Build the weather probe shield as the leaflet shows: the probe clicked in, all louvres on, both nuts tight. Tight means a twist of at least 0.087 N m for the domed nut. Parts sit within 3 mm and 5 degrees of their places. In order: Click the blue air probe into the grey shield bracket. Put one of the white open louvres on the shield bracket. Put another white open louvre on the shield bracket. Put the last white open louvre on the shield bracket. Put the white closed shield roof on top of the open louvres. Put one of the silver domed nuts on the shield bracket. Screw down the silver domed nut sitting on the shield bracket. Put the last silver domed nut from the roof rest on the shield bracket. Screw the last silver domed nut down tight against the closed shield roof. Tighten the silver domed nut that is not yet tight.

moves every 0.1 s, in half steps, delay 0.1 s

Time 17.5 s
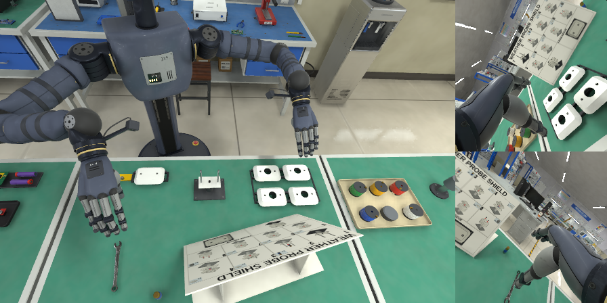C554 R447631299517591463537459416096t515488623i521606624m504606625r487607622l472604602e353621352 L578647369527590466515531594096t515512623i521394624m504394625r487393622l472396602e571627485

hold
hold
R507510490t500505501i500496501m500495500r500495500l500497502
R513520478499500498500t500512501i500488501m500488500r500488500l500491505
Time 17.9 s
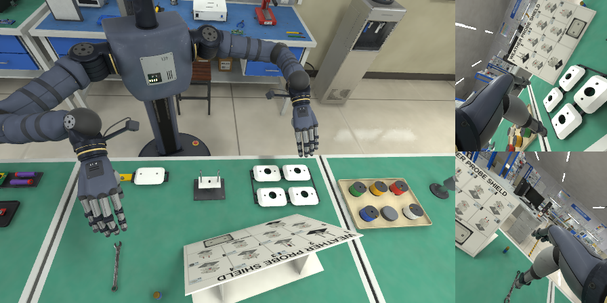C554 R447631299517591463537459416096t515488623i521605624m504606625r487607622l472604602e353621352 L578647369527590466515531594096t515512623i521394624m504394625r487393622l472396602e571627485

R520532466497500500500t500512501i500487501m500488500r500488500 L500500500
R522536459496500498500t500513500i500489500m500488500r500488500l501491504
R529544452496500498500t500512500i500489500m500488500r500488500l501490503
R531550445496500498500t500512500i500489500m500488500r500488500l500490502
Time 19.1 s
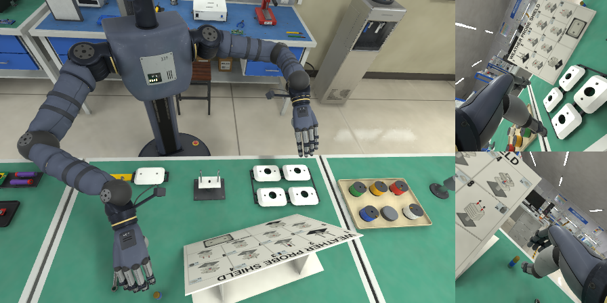C554 R463662269520588457535453419035t515522624i521571625m504572625r488572622l472574609e373636347 L578647369527590466515531594096t515512623i521394624m504394625r487393622l472396602e571627485

R503540483496500498500t500505500i500497500m500498500
R502530489t499496501i500503500m500501500
R502516493m500501500
hold
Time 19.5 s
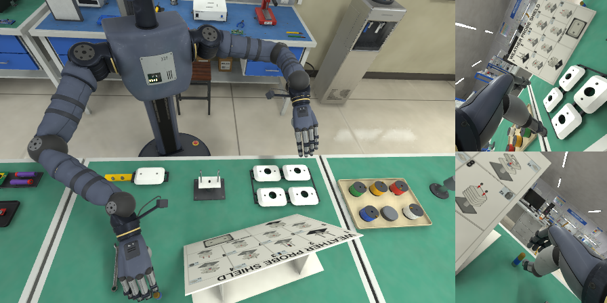C554 R464672264521587455535450421030t515525624i521569625m504570625r488572622l472574609e376641348 L578647369527590466515531594096t515512623i521394624m504394625r487393622l472396602e571627485

hold
hold
hold
R501504492508500504500
R507508482515500507500
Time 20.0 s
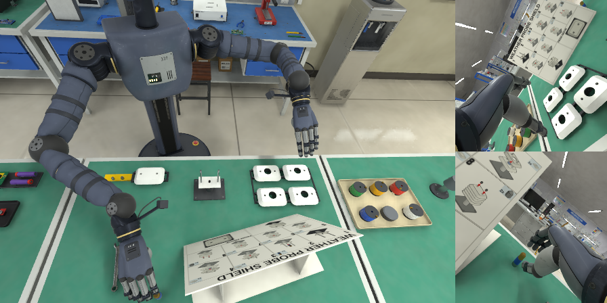C554 R464672264521587455535451420033t515523624i521571625m504571625r488572622l472574609e377641348 L578647369527590466515531594096t515512623i521394624m504394625r487393622l472396602e571627485

R511510475520500510500
R512514472525500514500e557462486
R510518476528500514500e565464487
R509524481527500513500e568476495
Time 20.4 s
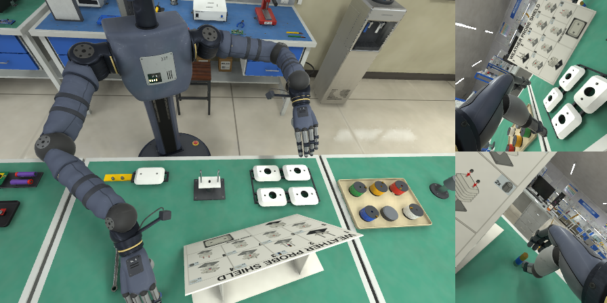C554 R466675259513595470538467414033t515523624i521571625m504571625r488572622l472574609e386635346 L578647369527590466515531594096t515512623i521394624m504394625r487393622l472396602e571627485

R505532489518500507500e549492499
R502536496507500502500e526504501
R497534500e510516503
R498526501e507516502
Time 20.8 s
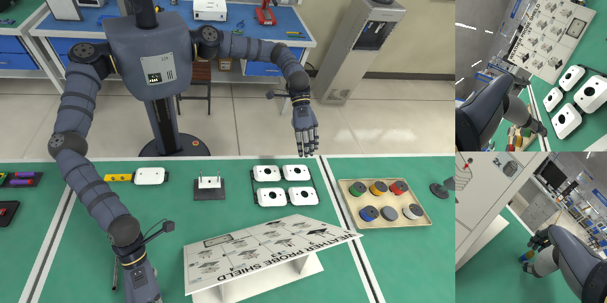C554 R467681258509598481540479411033t515523624i521571625m504571625r488572622l472574609e396633345 L578647369527590466515531594096t515512623i521394624m504394625r487393622l472396602e571627485

R500514500500500500500e504506502
hold
hold
hold
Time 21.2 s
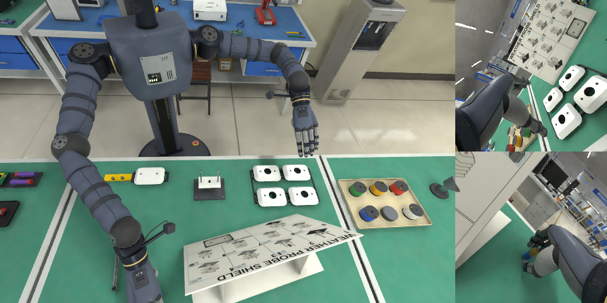C554 R467685258509598481540479411033t515523624i521571625m504571625r488572622l472574609e397635346 L578647369527590466515531594096t515512623i521394624m504394625r487393622l472396602e571627485

Rt500504500i500497500m500496500r500496500l500496500
Rt500505500i500496500m500495500r500495500l500495500
Rt500505500m500495500r500495500l500495500
Rt500504500i500496500m500495500r500495500l500495500
Rt500504500i500496500m500495500r500495500l500495500
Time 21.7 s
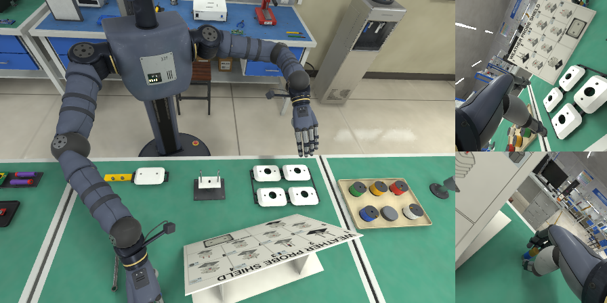C554 R467685258509598481540479411025t515527624i521567625m504566625r488567622l472569609e397635346 L578647369527590466515531594096t515512623i521394624m504394625r487393622l472396602e571627485

Rt500504500m500495500r500495500l500495500
Rt500504500i500496500m500495500r500495500l500494500
Rt500504500i500496500m500495500r500495500l500494500
Rt500505500i500496500m500495500r500495500l500494500
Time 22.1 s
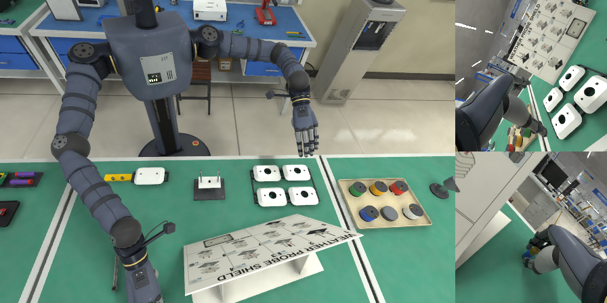C554 R467685258509598481540479411015t515532624i521563625m504560625r488561622l472562609e397635346 L578647369527590466515531594096t515512623i521394624m504394625r487393622l472396602e571627485

Rt500499500i500496500m500500499r500494500l500494500
Rt500505498i500499499m500498499r500497500l500498500
Rt501513495i500496498m500497498
Rt502519493i500494497m500495498
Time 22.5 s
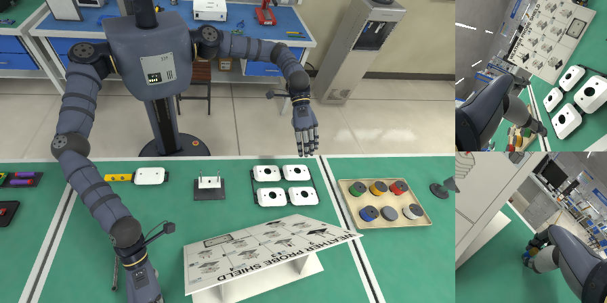C554 R467685258509598481540479411013t515532625i521560625m504559625r488554622l472556609e397635346 L578647369527590466515531594096t515512623i521394624m504394625r487393622l472396602e571627485

Rt501514496i500494498
R498496501t501512497i499493498
R500480500t500511497
R500460500
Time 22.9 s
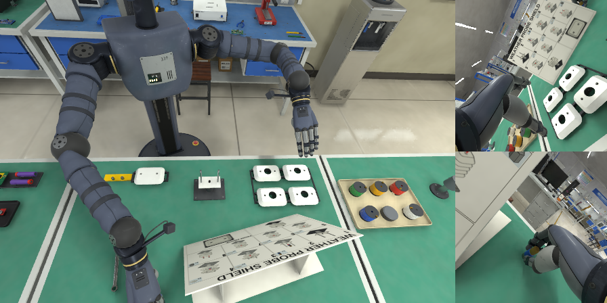C554 R467685258508598481540479411010t516535624i522561625m504559625r488554622l472556609e397635346 L578647369527590466515531594096t515512623i521394624m504394625r487393622l472396602e571627485

R502438506
R505426516
R516426538
R523434562500498500500
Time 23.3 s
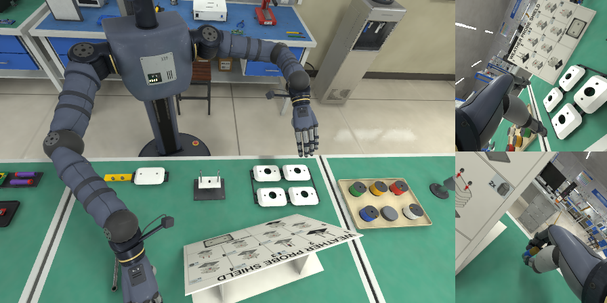C554 R467673259509598481540479411010t515535624i521561625m504559625r488554622l472556609e394630345 L578647369527590466515531594096t515512623i521394624m504394625r487393622l472396602e571627485

R532448581500496500500t501513496
R534462591t501515495i500492498m501494498e476486498
R535472596503496500500t501517494i500490497e486488498
R538472596m501493497e490488500
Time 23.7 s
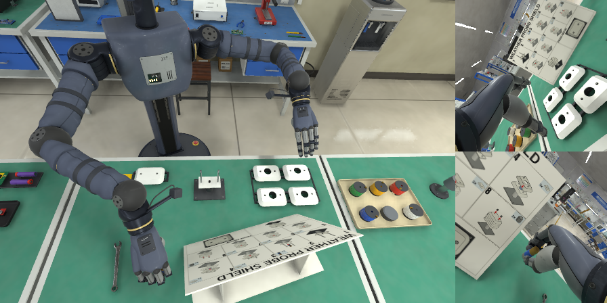C554 R473662275509598480541478411010t515535624i521561625m504559625r488554622l472556609e387627344 L578647369527590466515531594096t515512623i521394624m504394625r487393622l472396602e571627485

R537470594503496500500t501518494i499489497m500492497r500499500l501499500
R538472596501496502500
R538470596500496500500
R536470597
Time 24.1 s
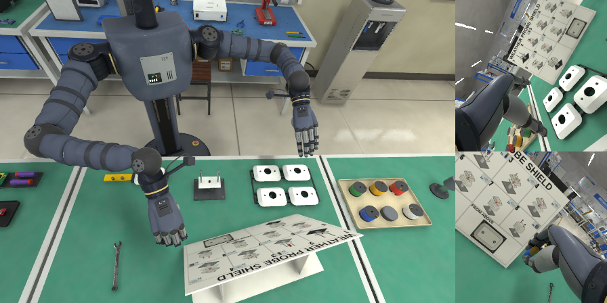C554 R481655295509598481544479413009t515535624i521560626m504558626r488554622l473556609e387625344 L578647369527590466515531594096t515512623i521394624m504394625r487393622l472396602e571627485

R536474597503496500500
R539478598501496502500e532486499
R539484598501496502500e540488501
R538492599e547494503
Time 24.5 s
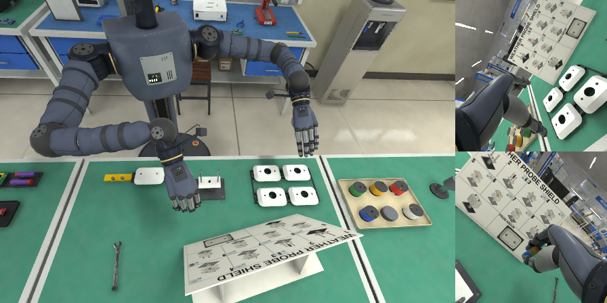C554 R489650316510598481546479414009t515535624i521560626m503558626r488553622l473555609e392623344 L578647369527590466515531594096t515512623i521394624m504394625r487393622l472396602e571627485

R538498599e551500505
R537504594500498500500e555500507
R529526578e546514509
R521550556e530524508
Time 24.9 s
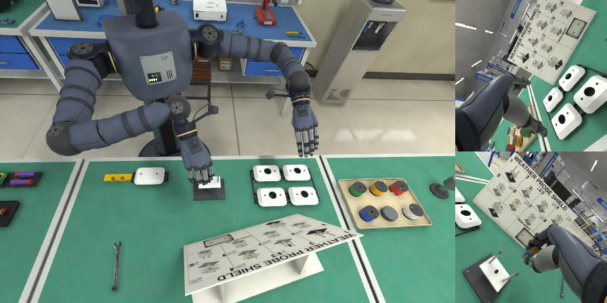C554 R496649337510598481547479414009t515535624i521560626m503558626r488553622l473555609e403622345 L578647369527590466515530594096t515512623i521394624m504394625r487393622l472396602e571627485

R511564529t500515495i499491496m501493497
R503564510t500512496i499492497m501494497
R500552500
R499538498
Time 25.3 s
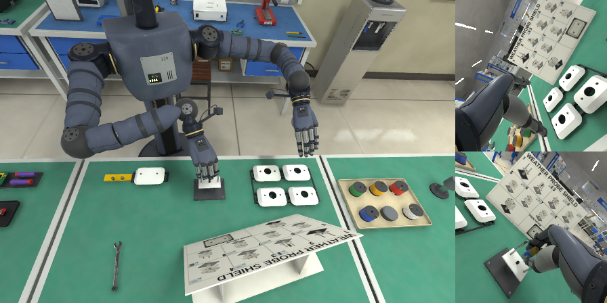C554 R499661344510598481547479414010t515535624i521560625m504558626r488553622l473555609e407628346 L578647369527590466515531594096t515512623i521394624m504394625r487393622l472396602e571627485

R499520498
hold
hold
hold
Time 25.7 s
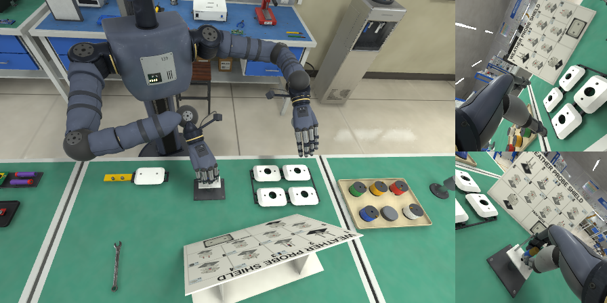C554 R499666344510598481547479414010t515534624i520560625m504558625r488553622l473555609e406631347 L578647369527590466515531594096t515512623i521394624m504394625r487393622l472396602e571627485

R498502501
R497508502
R497510502
R498508501
R500508500t500514495
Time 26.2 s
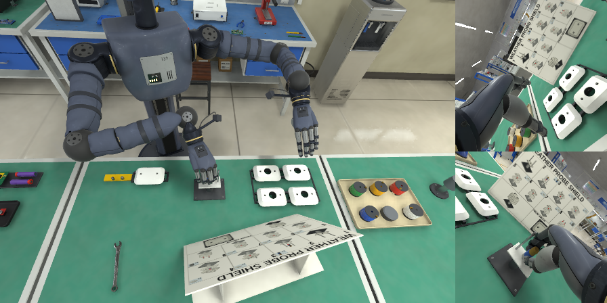C554 R499667344510598481547479414010t515534624i520560625m504558625r488553622l473555609e406632347 L578647369527590466515531594096t515512623i521394624m504394625r487393622l472396602e571627485

R502510499t500513496
R502512499t500514495
R500516500t500516495i500491497
R499518498t500518494i500490497m501493498
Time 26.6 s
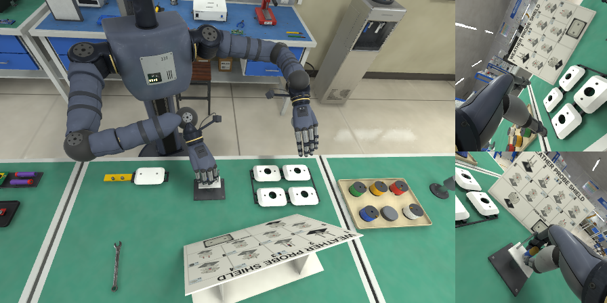C554 R499668345510598481547479414010t515534624i520560625m504558625r488553622l473555609e406633347 L578647369527590466515531594096t515512623i521394624m504394625r487393622l472396602e571627485

R499520498
R499522498i499490496m500492497
R502520499t501518494
hold
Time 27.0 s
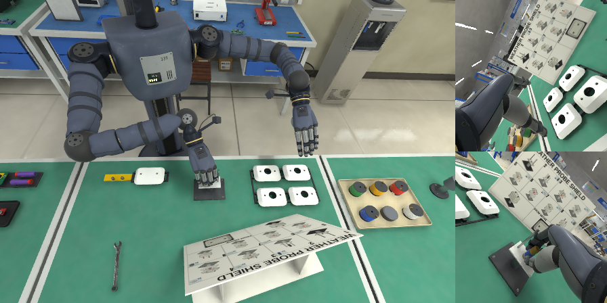C554 R499670344511598481547478414009t514535624i521560625m504559626r488553622l473555609e406634347 L578647369527590466515531594096t515512623i521394624m504394625r487393622l472396602e571627485

hold
R499510498
R499504498t503517494e499494498
R500498497e500488497
R499494498e502492499
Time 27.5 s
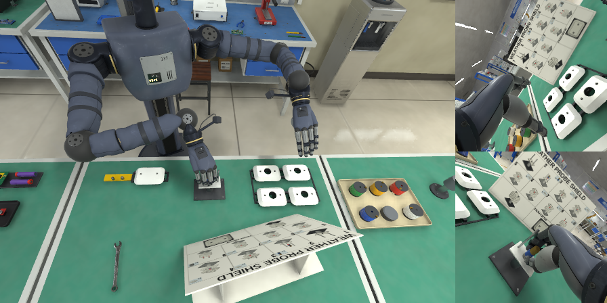C554 R499670345510598481547479414009t514536624i521561625m503559626r488553622l473555609e406633347 L578647369527590466515531594096t515512623i521394624m504394625r487393622l472396602e571627485

R499494498
R500492500
hold
hold
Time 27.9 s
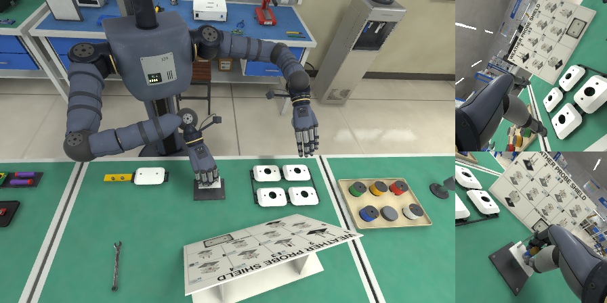C554 R499669345510598482547479414009t514535624i521560625m503559626r488553622l473555609e406633347 L578647369527590466515531594096t515512623i521394624m504394625r487393622l472396602e571627485

R498500501500500500500
hold
hold
hold
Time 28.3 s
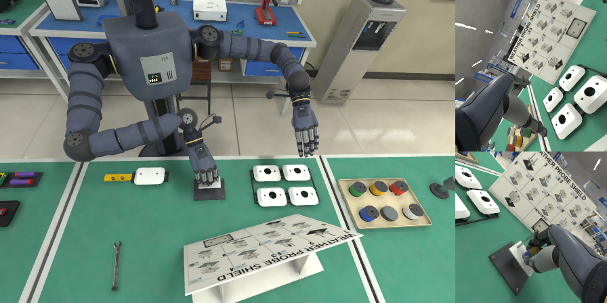C554 R499669345510598482547479414009t514535624i521560625m503559626r488553622l473555609e406633347 L578647369527590466515531594096t515512623i521394624m504394625r487393622l472396602e571627485

Rt502515495i500491497 L493502500t500498501i500502501m500502500r500503500l500502501
R500494500t501506498i500496499m501497499 L484504502501498502500t500496501i500505501m500505500r500505500l500503502
R500470500t500499500i500501500m500501500 L478508501500498503500t500496501m500505500r500505500
R500442500t500498500i499502500m500502500r500502500l500502500 L476508500t500495501m500501500l500502501
R500416500t500498500i500503500m500503500r500504500l500504500 L471510501498498501500t500498500m500502500
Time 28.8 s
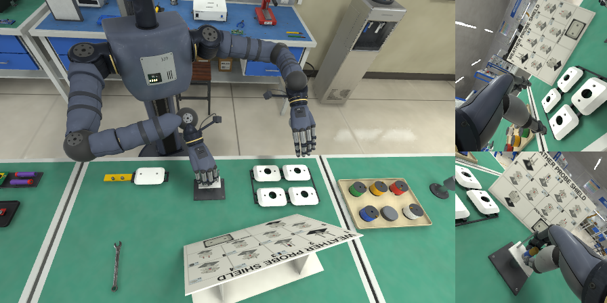C554 R499668344509598482547480414012t515533624i521561625m503559626r488553622l473555609e406632347 L576648369527590467514531594095t515508624i521399625m504398625r488398622l472398604e571627485

R493410498t500497500i500505500m500504500r500505500l500505500e502450493 L467512502500496503500m500501500
R467422485498504497500t500490500i500511500m500511499r500516500l500511500e476456490 L464514502498496504500
R439442470495508496500t500483500i500518500m500514499r500520500l500521500e447472489 L463514500498496504500
R414468461495510496500t500477500i500523501m501517500r500523500l500526500e420488489 L457514499498496504500
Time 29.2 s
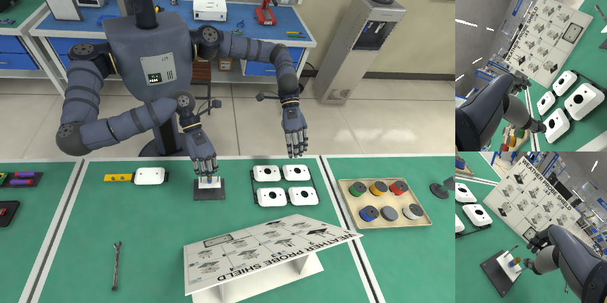C554 R497650343510598481546478414022t514529624i521567625m503565626r488561622l473562610e405623345 L569650369526591466511532594092t515506624i521399625m504399625r488399622l472400604e571629486

R405488455492510496500t500474500i500525500m501520501r500524500l498525498e409502494 L452516498498496504500
R404502454492512496500t501478500i500521500m500523500r500517500l500518495e400508499 L454522499498494504500
R405510455492512496500i500510499m500518499r500515499l500512495e398508506 L459528498498494504500
R405516455493512498500t500494500r500510499e398512513 L466536498498496504500
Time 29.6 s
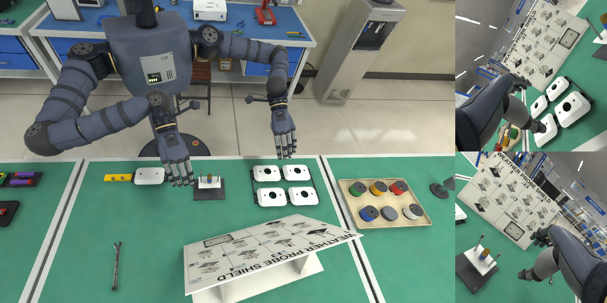C554 R478646334512596475538472412080t515499625i521598626m504590626r487591622l471593608e386622343 L560654369524591466506534594092t515506624i521399625m504399625r488399622l472400604e571631485

R405518455495512496500i500499500e401510520 L476536498498496504500
R407520457494512495500i500502499e396510527 L485538496498496504500
R405522458492512496500e403508534 L492538496500496503500
R407522457492512496500 L499534496500496503500
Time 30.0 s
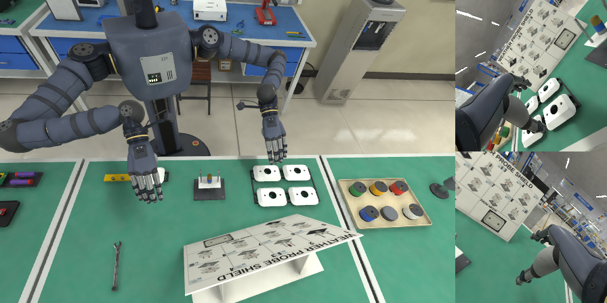C554 R457649324513594469530466411090t515493625i521596627m504600625r487601621l472600605e364624347 L554662368523591465502535593092t515506624i521399625m504399625r488399622l472400604e570635484

R408522456492510496500 L502532496
R413520459495508496500 L502528496500498503500
R422516465496506498500 L500522497498498504500
R440514472 L502518499
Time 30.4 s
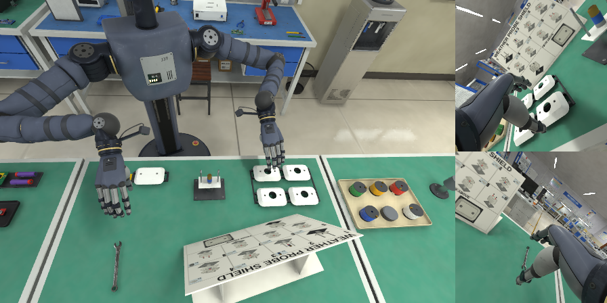C554 R440653315513592463523461411090t515493625i520596627m504600625r487601621l472600605e345625357 L554668367522591465500536593092t515506624i521399625m504399625r488399622l472400604e569638483

R457510479 L503516498498498501500
R478504487 L502510499500498500500
hold
hold
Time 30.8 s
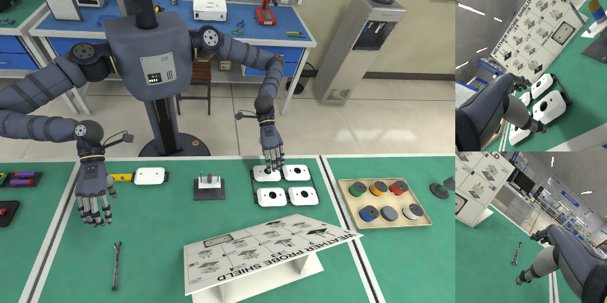C554 R428656310513592462521460411090t515493625i520596627m504600625r487601621l472600605e336624363 L554672367521591465498537593092t515506624i521399625m504399625r488399622l472400604e569640483

hold
L504506495508500504500
L509512489517500510500
L510518483525500514500
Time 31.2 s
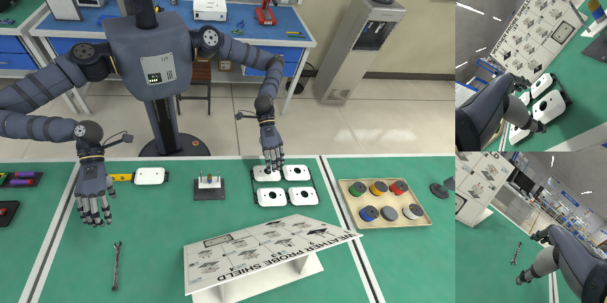C554 R428656310513592462521460411090t515493625i520596627m504600625r487601621l472600605e336624363 L555672367520592467497535594092t515506624i521399625m504399625r488399622l472400604e569640482

L510524480530500518500
L509526481531500519500
L507528482530500518500
L506530488525500514500
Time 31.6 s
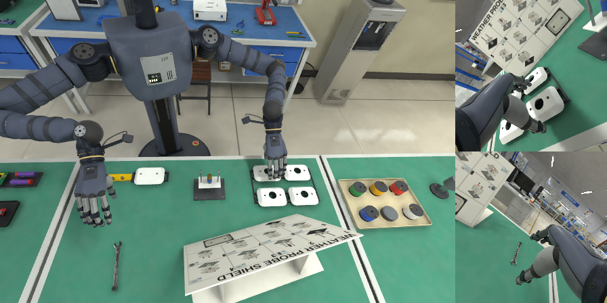C554 R428656309513592462521460411090t515493625i520596627m504600625r487601621l472600605e336624363 L556678363508599486494514599092t515506624i521399625m504399625r488399622l472399604e569640472

L502532493517500510500
L502530499509500506500
L500528500
L500518500
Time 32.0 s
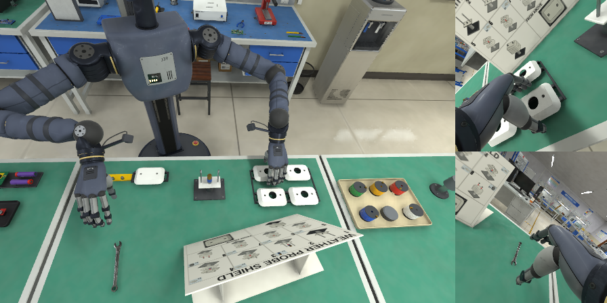C554 R428656309513592462521460411090t515493625i520596627m504600625r487601621l472600605e336624363 L557684362500600500494500600092t515506624i521399625m504399625r488399622l472399604e568642465

hold
hold
R498500501
Lt500495500i500505500m500504500r500504500l500499500
Lt500487500i500512500m500512500r500512500l500505503
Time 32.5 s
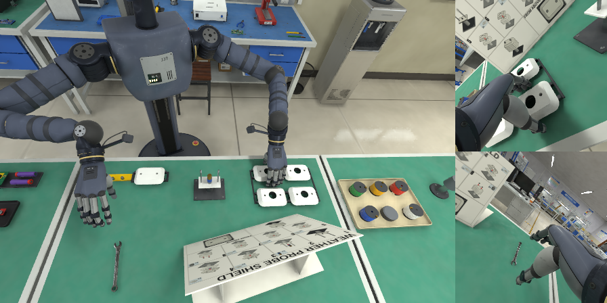C554 R428656309513592462521460411090t515493625i520596627m504600625r487601621l472600605e336624363 L557687362500600500494500600092t515506624i521399625m504399625r488399622l472399604e567643465

Lt500487500i500512500m500512500r500512500l501507503
Lt500495500i500510500m500511500r500511500l501509504
Lt500497500i500501500m500499500r500501500l500509503
Lt500491501i500501501m500499500r500501500
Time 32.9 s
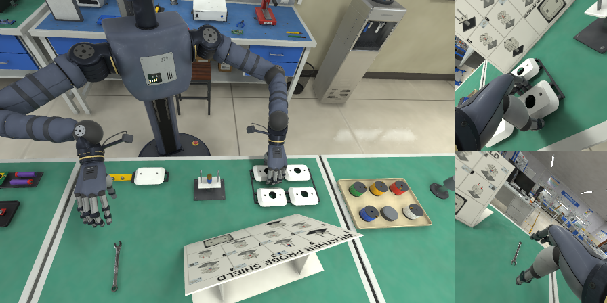C554 R428656310513592462521460411090t515493625i520596627m504600625r487601621l472600605e336624363 L557687362500600500494500600072t516498624i521411625m504411625r488411622l473406607e567643465

Lt500485501i500502501m500499500
Lt500485500i500506500m500503500r500501500
L500496500t499487500i500507500m500504500
L500482500
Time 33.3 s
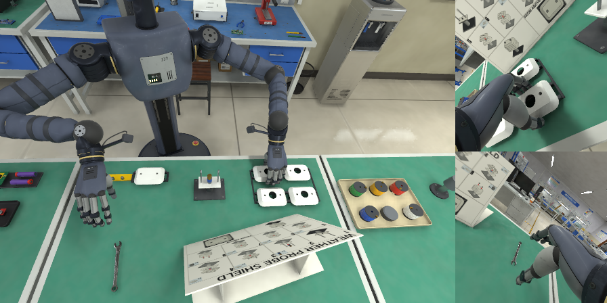C554 R428656310513592462521460411090t515493625i520596627m504600625r487601621l472600605e336624363 L557687362500600500494500600071t516495625i521409626m504409625r487409621l472413609e567643465

L500466500
L494446499e506476495
L485434496
L465424489
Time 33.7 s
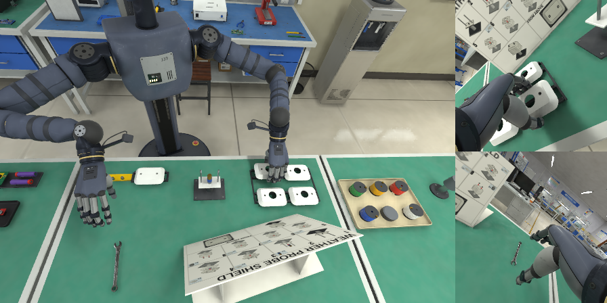C554 R428656310513592462521460411090t515493625i520596627m504600625r487601621l472600605e336624363 L556680362500600500494500600071t516495625i521409625m504409625r487409621l472413609e568640465

L444424481
L428426476
L418430473
R500500500 L414434474
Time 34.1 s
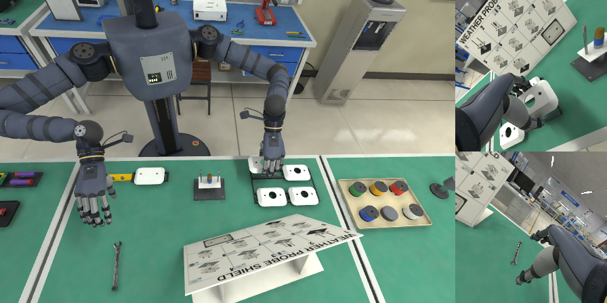C554 R428656310513592462521460411090t515493625i520596627m504600625r487601621l472600605e336624363 L546664359500600500494500600071t516495625i521409625m504409625r487409621l472413609e568636457

L411438473
L407450471e475480429
L403466469500502500500e470482428
L400486469e462492428
